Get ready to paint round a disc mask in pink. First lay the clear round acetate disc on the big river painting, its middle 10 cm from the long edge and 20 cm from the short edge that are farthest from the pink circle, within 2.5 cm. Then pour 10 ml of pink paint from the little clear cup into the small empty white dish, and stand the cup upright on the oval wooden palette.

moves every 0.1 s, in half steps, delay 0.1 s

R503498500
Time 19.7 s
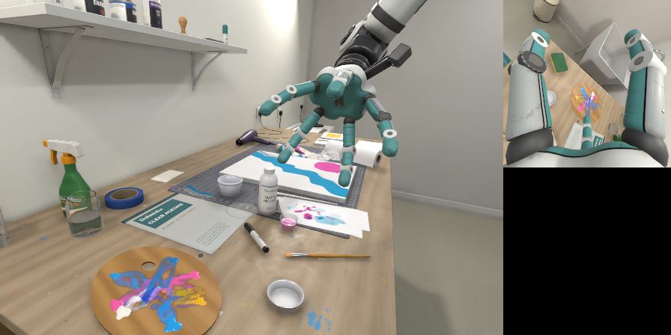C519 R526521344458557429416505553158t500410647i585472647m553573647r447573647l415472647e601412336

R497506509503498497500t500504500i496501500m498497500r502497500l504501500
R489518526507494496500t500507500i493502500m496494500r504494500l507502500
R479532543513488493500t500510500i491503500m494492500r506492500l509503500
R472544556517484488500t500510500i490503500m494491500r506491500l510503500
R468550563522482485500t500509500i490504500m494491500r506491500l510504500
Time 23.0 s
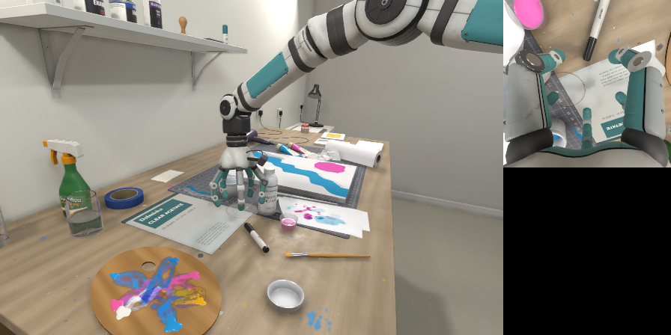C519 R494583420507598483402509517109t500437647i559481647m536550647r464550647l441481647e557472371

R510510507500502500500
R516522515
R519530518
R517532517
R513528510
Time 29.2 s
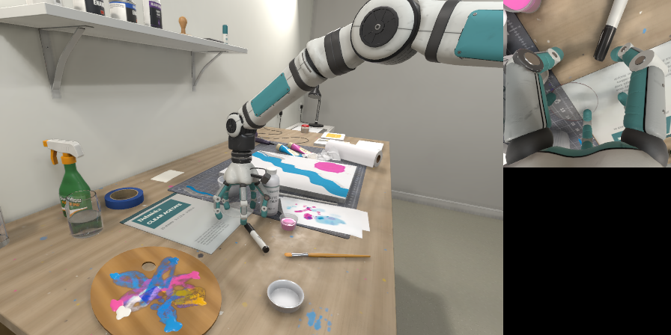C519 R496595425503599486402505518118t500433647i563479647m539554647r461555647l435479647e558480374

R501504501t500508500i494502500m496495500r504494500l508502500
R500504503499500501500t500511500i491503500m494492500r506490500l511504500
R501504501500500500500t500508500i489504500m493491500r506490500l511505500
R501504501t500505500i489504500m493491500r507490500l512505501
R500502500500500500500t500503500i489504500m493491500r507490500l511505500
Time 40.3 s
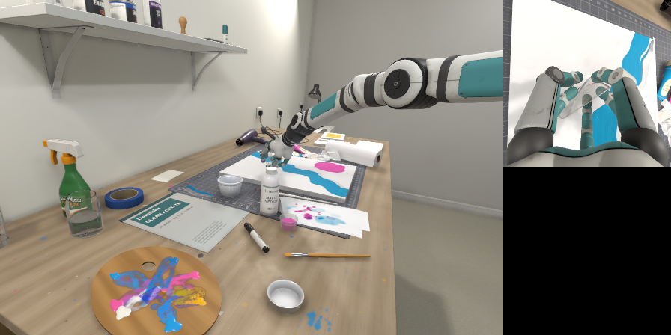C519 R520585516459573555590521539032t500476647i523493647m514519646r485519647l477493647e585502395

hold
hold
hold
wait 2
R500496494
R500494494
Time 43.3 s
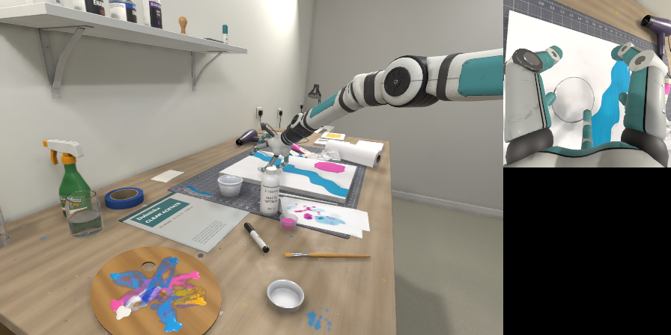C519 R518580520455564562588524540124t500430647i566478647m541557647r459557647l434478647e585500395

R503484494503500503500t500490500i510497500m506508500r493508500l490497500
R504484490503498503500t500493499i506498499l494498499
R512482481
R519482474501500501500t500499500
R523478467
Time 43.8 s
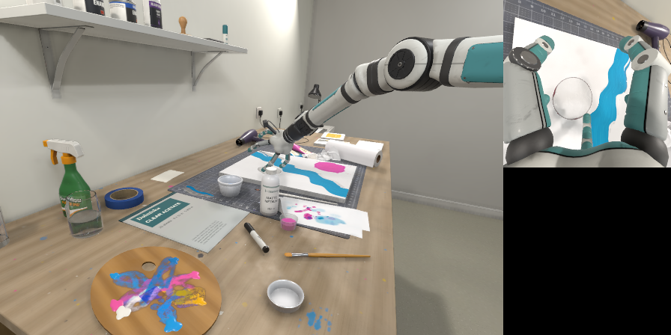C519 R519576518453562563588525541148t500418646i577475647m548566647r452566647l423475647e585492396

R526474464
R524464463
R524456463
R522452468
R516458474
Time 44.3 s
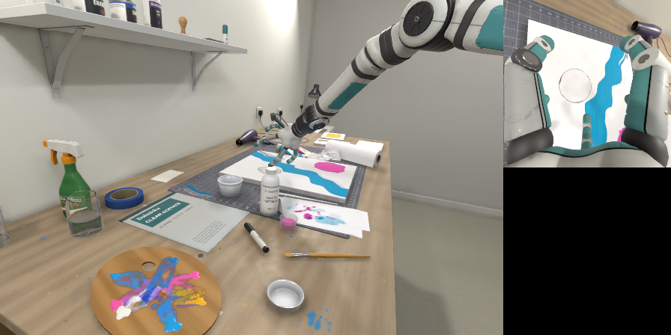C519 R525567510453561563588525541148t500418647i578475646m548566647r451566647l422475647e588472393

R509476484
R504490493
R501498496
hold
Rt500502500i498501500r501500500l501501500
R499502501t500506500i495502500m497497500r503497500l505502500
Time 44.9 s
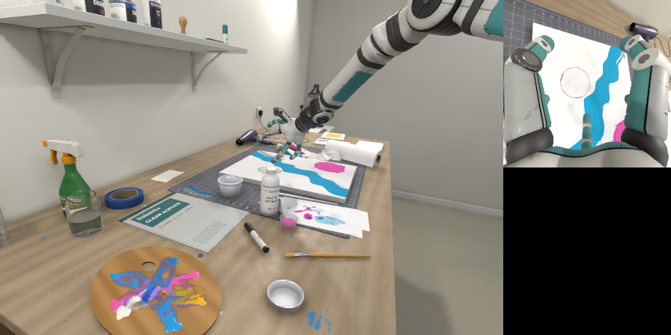C519 R527563507453562563588525541148t500418647i578475646m548566647r451566647l422475647e589465391

R496510507t500509500i492503500m495494500r505494500l508503500
R493516510t500511500i490503500m494492500r506492500l510503500
R492514512501500499500t500508500i489503500m494491500r506491500l510503500
R493512510t500506500i489504500m494491500r506491500l511503500
R493512510500500500500t500504500i489504500m494491500r506491500l511504500
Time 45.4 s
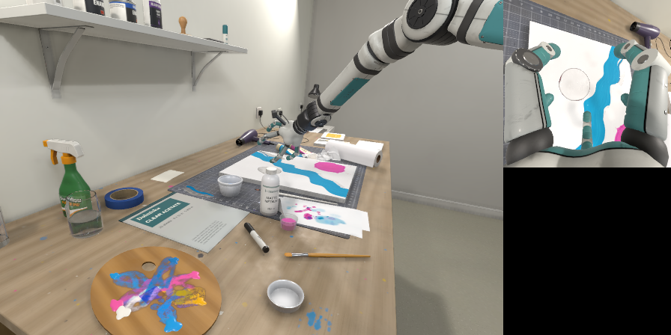C519 R525566510453562563588524541127t500429647i567478646m542558647r458558647l433478647e588470393

R493514510t500505500i489504500m493491500r506491500l511504500
R493514510t500506500i490503500m493491500r507491500l511504500
R493514510t500508500i495501500m497496500r506492500l505501500
R492512512500500500500t500509500i496501500m497496500r503497500l504501500
R492512509499500499500t500509500m498497500r502498500
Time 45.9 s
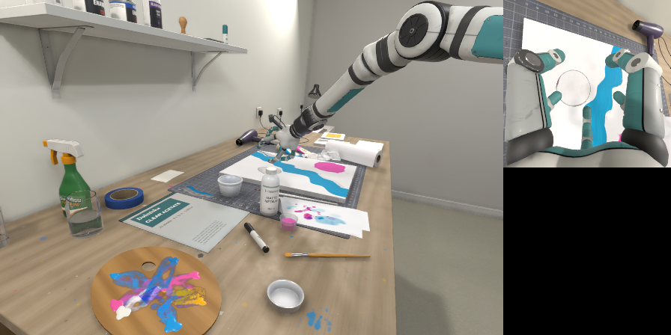C519 R523571514453562563588524541101t500437647i553483646m533546647r467545647l447483647e587478394

R492512509t500499500i495502500m497496500r503496500l505502500
R493512510t500503499i490503499m493490498r506491498l510503499
R493514510t500502500i500500501m500499500r500499500l501500500
R493514510t500505499i497501499m498497499r502498499l503501499
R495514509t500502500i505499500m503504500r497504500l495499500
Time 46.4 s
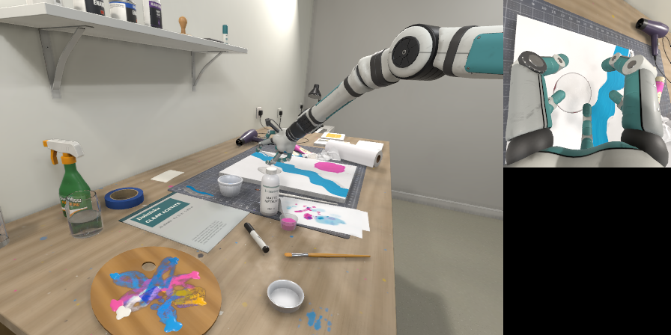C519 R521575517454563562588524541085t500445646i546485646m528539646r472539646l454485646e586487395

R496516507t500501500i503499500m502503500r498503500
R494518506
R496518504
R499518501
R500520500
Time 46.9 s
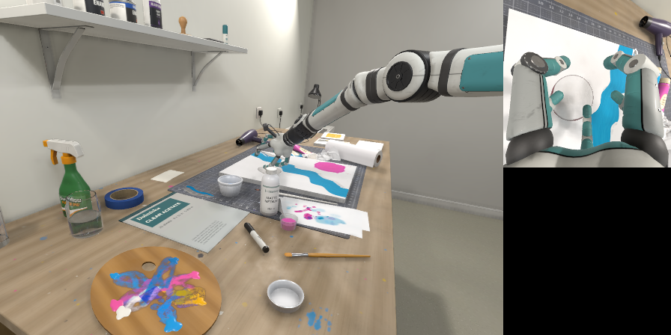C519 R519581520454563562588524541089t500447646i550484646m531542646r469542646l450484646e586498396

R501520499
R501512496
hold
hold
R501498496
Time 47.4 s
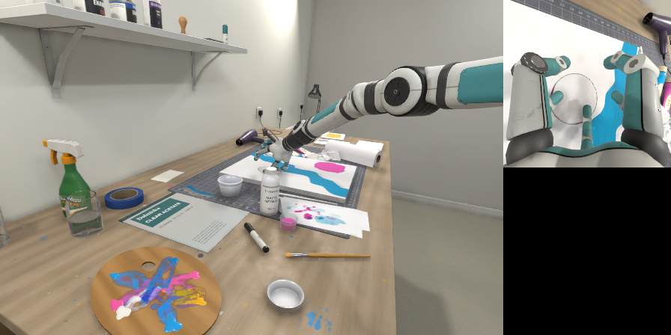C519 R519585520454563563588524541090t500447646i550484646m531543646r469543646l450484646e586505395

R501500496
R501500496499500499500
R503500497
Rl499499501
hold
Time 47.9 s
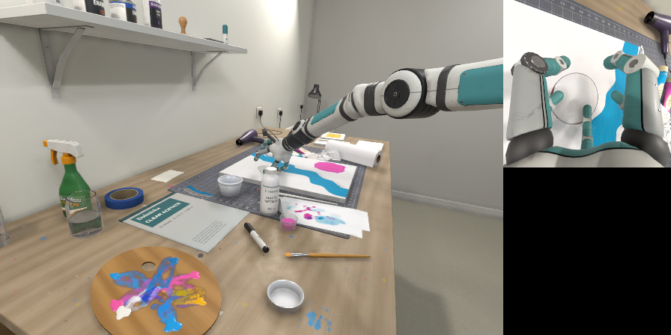C519 R519585520454564562588524541089t500447646i550484646m531543646r470542646l451484646e586506395

hold
R503498489
R505500483r498501500l498500500
R505498480499500499500r498502501l497500500
R506498479496500496500r497502501l496501500
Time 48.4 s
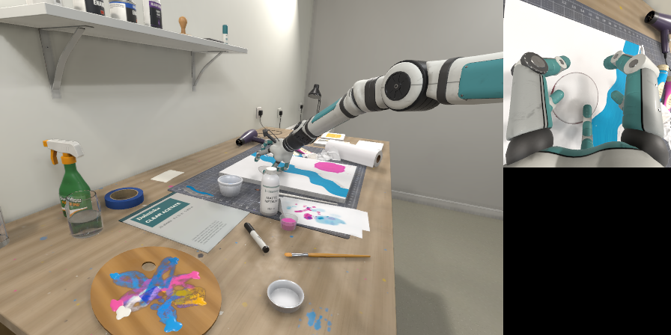C519 R520586519454564562588524541089t500447646i550484646m531543646r470542646l452483647e586502396

R508500477496500496500
R508500477497500497500
R506500479496500499500r497502500l496500500
R507498481496500499500l495500500
R505484486r496502500l495500501
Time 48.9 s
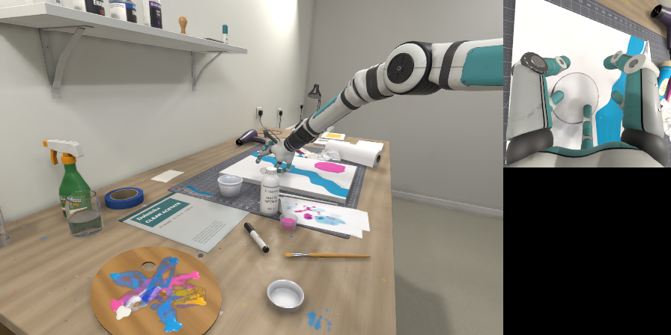C519 R521586514456567560589523540089t500447646i550484646m531543646r470543647l451484646e585494395

R503468491499500499500
R504452493r499500500l499499500
R508450486497500497500r501499500l502500500
R512450478496502496500r502499500l503500499
R513452471494500494500
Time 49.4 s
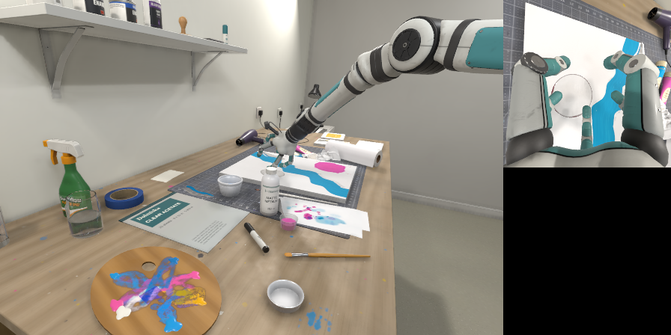C519 R522577511457569558589522539091t500447646i550484646m531543646r467544647l448484647e585483395

R512458473493500496500
R509468479494500497500
R507484487
hold
hold
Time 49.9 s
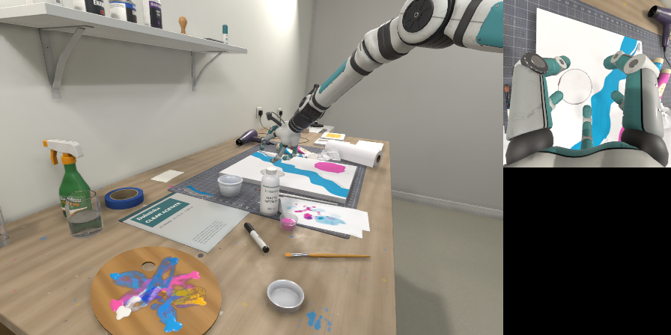C519 R524569507459573555590521538090t500447647i550484646m531543646r468543647l449484646e586471392

hold
R505494486503496494500t500498500i502499500m501502500r499501500l498499500
R508494471507492487500t500495500i506498500m503505500r497504500l495498500
R509492459509488481500t500491500i509497500m505507500r495507500l492497500
R511494450514484477500t500489500i511497500m506509500r494509500l490496500
R514494447515482476500t500491500i509497500m506508500r494508500l491497500
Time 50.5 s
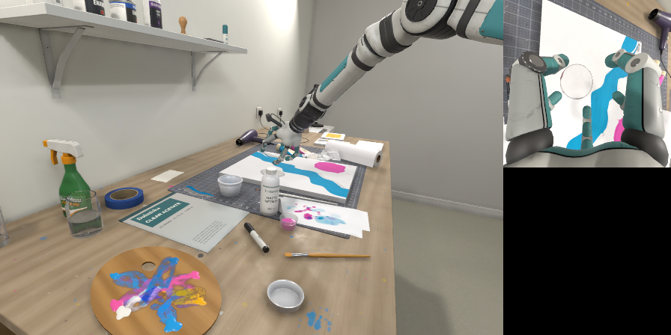C519 R526569502463574556589512544099t500442647i554482647m533546646r466546647l446483646e586465390

R516494446515480476500i506498500
R517494447515480476500
R517496447516478477500t500499500
R518496449516478477500
R518496449516476480500
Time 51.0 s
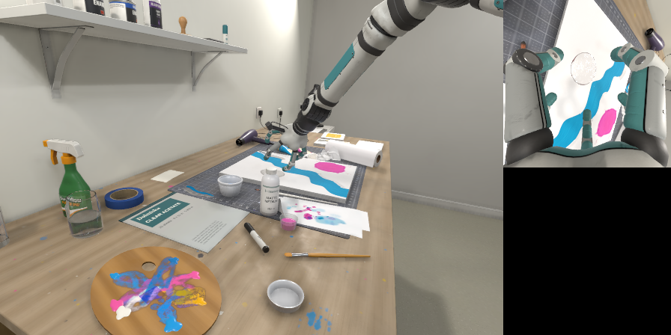C519 R529567488468573561579484560117t500434647i563479647m539554646r461554647l437480646e585453383

R518496449518474481500
R517496447517474483500
R516496449517474483500
R516494449517472483500
R517494444517472485500
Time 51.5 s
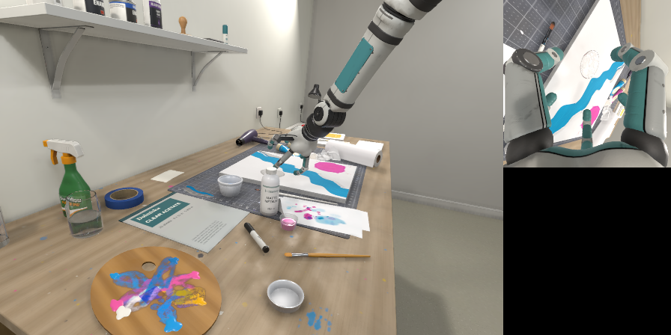C519 R533567475466568565558461572118t500433647i563479647m539554646r460554647l437480646e586445378

R518494443515472487500
R518496443514470488500
R518496440515470490500
R521494434515468493500
R521494432514468494500
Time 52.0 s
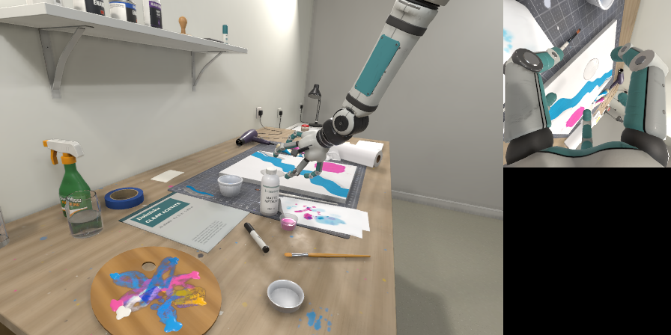C519 R538566459456563564531444577118t500433647i563479647m539554646r460554647l437480646e590438374

R519496427513468495500
R512500423510468498500
R505504419508468500500
R496508419507468501500
R482514423504468501500
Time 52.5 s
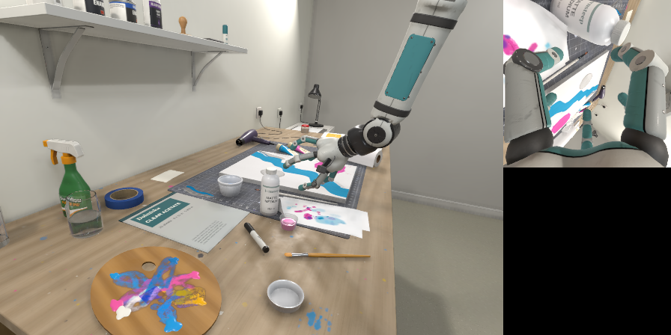C519 R541565439440558555506434575118t500433647i563479647m539554646r460554647l437480646e594434372

R473520427501472501500
R461524433500478503500
R457526443500486503500
R462524456
R471516470
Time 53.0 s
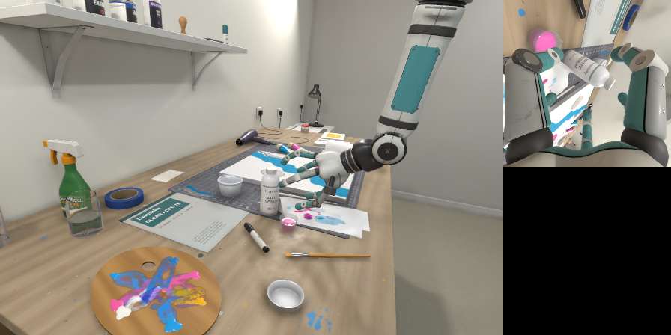C519 R532571420428556541490433573118t500433647i563479647m539554646r460554647l437480646e589437373

R485508483
R497500494
hold
hold
hold
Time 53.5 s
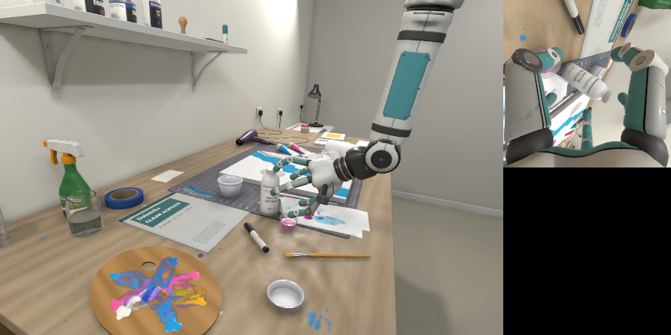C519 R528573416428556541490433573118t500433647i563479647m539554646r460554647l437480646e585439372

hold
R501500501
hold
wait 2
R493514504
R485528507
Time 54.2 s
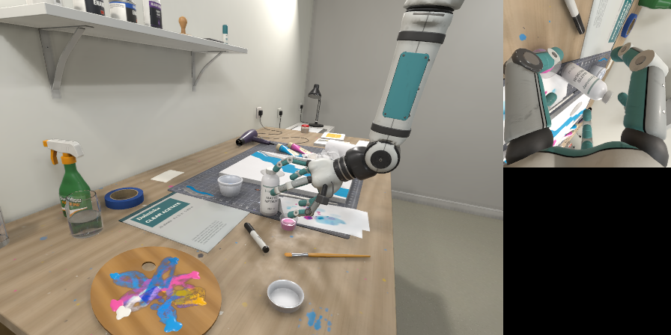C519 R528574416428556541490433573118t500433647i563479647m539554646r460554647l437480646e585439372

R482534508
R487534505
R494534503
R499528501
R501516499
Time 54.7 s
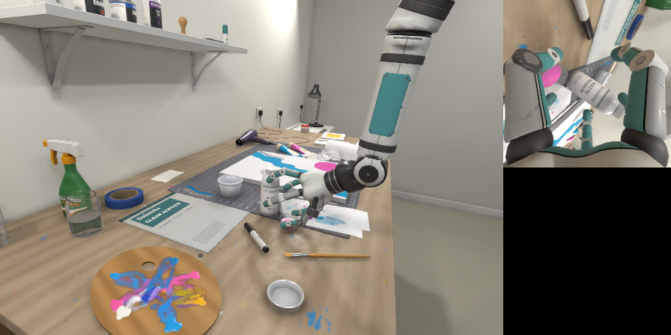C519 R524584418428556541490433573118t500433647i563479647m539554646r460554647l437480646e580448376

hold
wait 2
Rt500504500i497501500m498497500r502498500l504501500
R504500498499498501500t500508500i493502500m496494500r504495500l507502500
Rt500511500i490503500m494491500r506492500l510503500
R506502497500500500500t500509500i489504500m493490500r507491500l511504500
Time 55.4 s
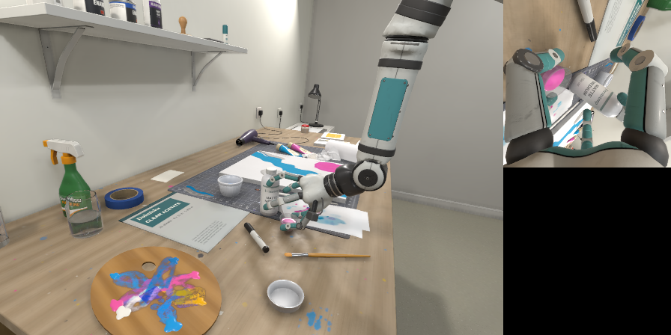C519 R524585418428556540489433573112t500437647i561480647m538552646r462553647l440480646e580450378

R504504496t500506500i489504500m493490500r507491500l512504500
R504504496t500505500i490503500m497496500r506491500l505502500
R504502498t500504500i495501500m497496500r503496500l505501500
R504502498t500500499i499500500m499500500r500499500l501500500
R504504498t500502499i496501499m497496499r502497499l506501499
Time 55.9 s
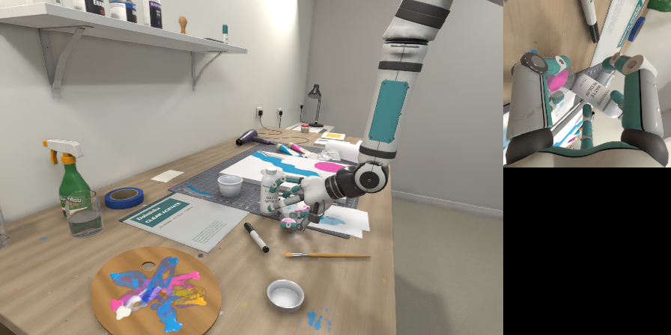C519 R525586417428556540489433574087t500447647i547485647m530542646r471541647l451485646e580451378

R506504497t500505499i491503498m494492498r505493498l511502498
Rt500509499i488504497m493489497r508490497l513503497
Ri491503498m494492498r506492498l511501498
Rt500511499i492503499m495492499r506492499l512499499
Rt500508499i496501500m497497500r502496500l509495499
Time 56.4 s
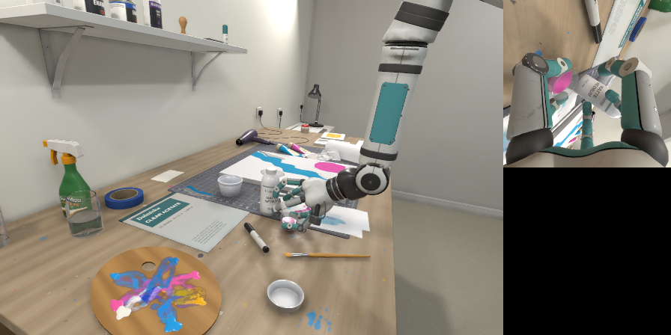C519 R526587417428556540489433574070t500451646i537488644m523532644r477532644l457491645e580451379

R501496499t500504500i502500501m501501501r499501501l505493500
R501484496t500502500i505498501m503504502r497505501l504493500
R500470492t500501500i506498501m504505502r496506501l503493500
R500460489i505498501m503505501r497505501l502495500
R500460489t500502500i504499501r497503501
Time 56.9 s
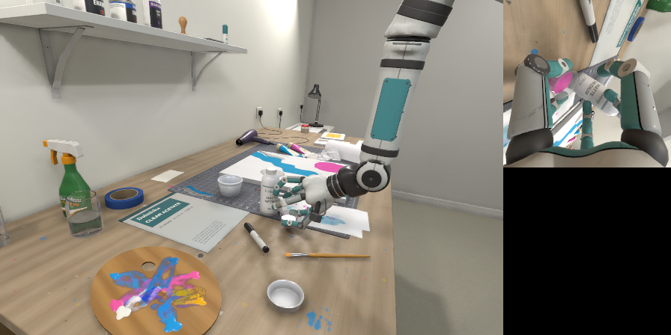C519 R525584416428556540489433573070t500451647i537488645m523532645r477533645l456490646e580449377

R500462489t500502500i503499501m502503501r498502501l502496500
R500470492500502500500
R500482494t500502500i502500501
Rr499501500
Ri501500500l503498500
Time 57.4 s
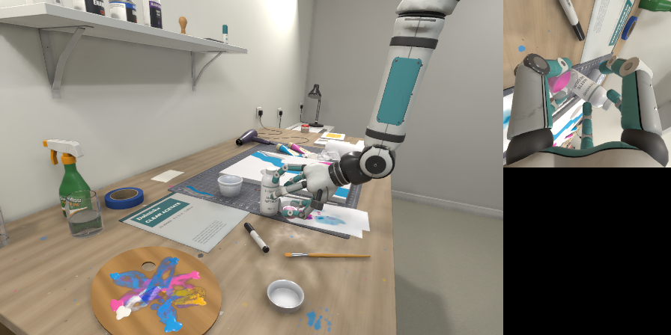C519 R525576414428556541490433574077t500450647i541486646m526536647r474536646l454488647e582441372

R503498500r499501500
Rm501501500
Rt500502500
R500498489500498497500
R498500470497496492500
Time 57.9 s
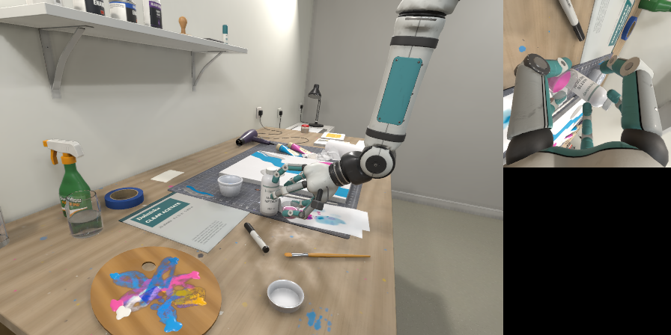C519 R525576414428556541490433574078t500450647i542487646m527537647r473537646l454488647e582441372

R494500448494496489500t500503499m499499500r501500500l504498499
R492502429493494485500i499500500l505498499
R489502418492492482500
R488502417492492482500r500499500
R489502418491494480500i499500500m499499500r501499500
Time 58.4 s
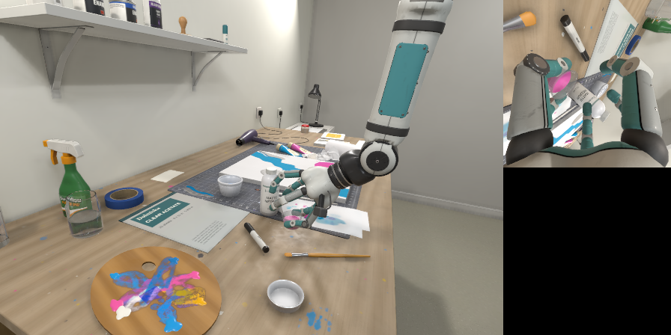C519 R523577399433566535478439576077t500450647i542487646m526536647r474537646l454488647e578435363

R491504417491494480500
R491504417490492482500
R489502418490492482500
R489502418491492480500i501500500m501501500r499500500
R489502418491492480500t500502500r499501500l504498500
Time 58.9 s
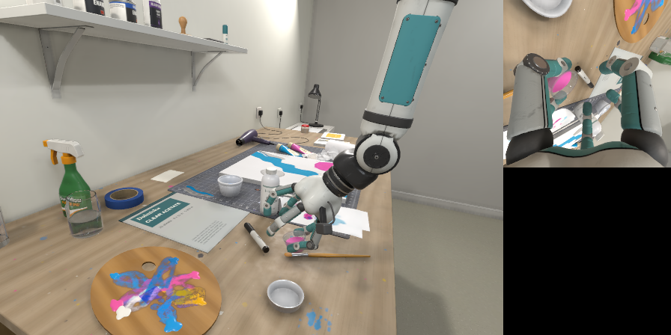C519 R520579376445580525464450579076t500450647i541487646m525535647r474536646l454488646e573429348

R489504418491492480500l503498500
R489506421490494479500
R488512434490494479500l504498500
R490516452491496478500t500503500i499500500m499499500r501499500l505498500
R494514472492498482500
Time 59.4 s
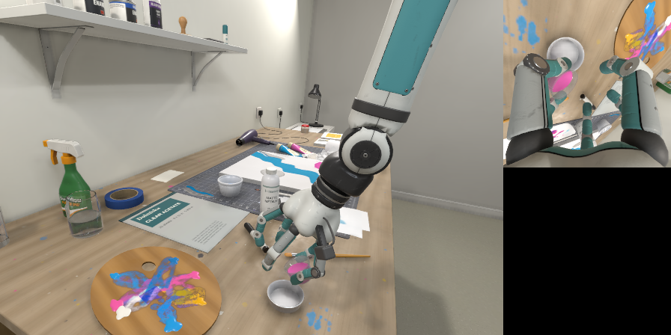C519 R517581355460591515450465580078t500449647i542487646m526536647r474537646l454488647e570427335

Rl505497499
R503500500499500499500
R504498501i501500500m501500500r499500500l504498499
R503498500m501501500r499501500l503498499
hold
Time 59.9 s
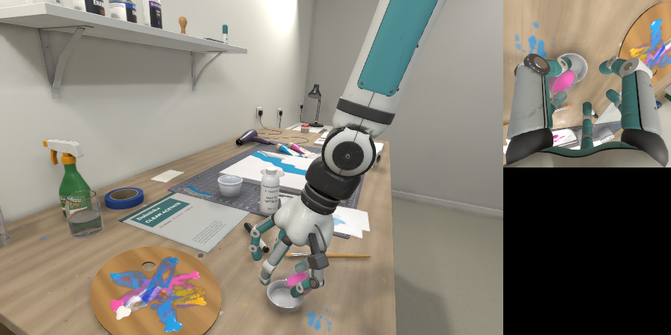C519 R516583351468594511447472580076t500449647i541487646m525535647r474536646l455488647e568428333

Rt500502499
Rl503498500
hold
Rt500503500l504498500
Rt500505499i498501499m499498499r502498499l507498499
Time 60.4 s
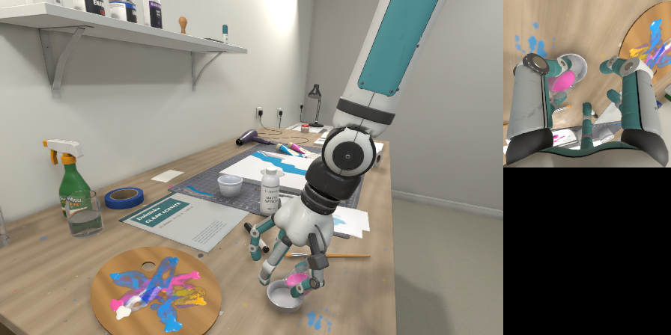C519 R516583351468594511447472580078t500449646i542487646m526536647r473536646l454488647e568428333

Ri497501499m498497499
R501500501498500496500t500504500m499498500
R499504501495500487500t500503500i500500501m499500500r500500501l505497499
R494508503494500480500t500502500m501501500l504497499
R494510503492500476500i502499501m501502500r499501501l503497500
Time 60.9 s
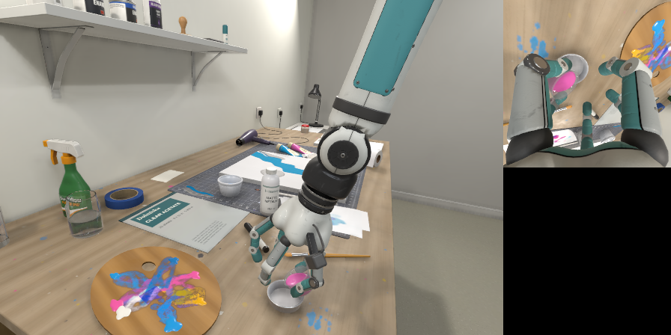C519 R516584351472595510446476581074t500450647i540487646m525534646r475535646l455488647e567428333

R496510504491500475500t500502500r499501500
R496510504491500478500r499501500
R497508503492500479500t500501500i501499500
R497508503494500480500r499501500l503498500
R497508503492500482500i501500500
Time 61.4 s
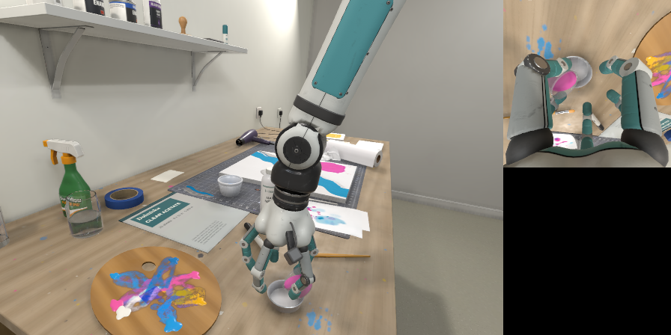C519 R515587351493600502443494582077t500450647i541486646m526536646r474536647l454488647e562433335

R497506503494500483500
R499506501495500485500
R499504501495500485500
R499504501494500486500
R499504501495500487500
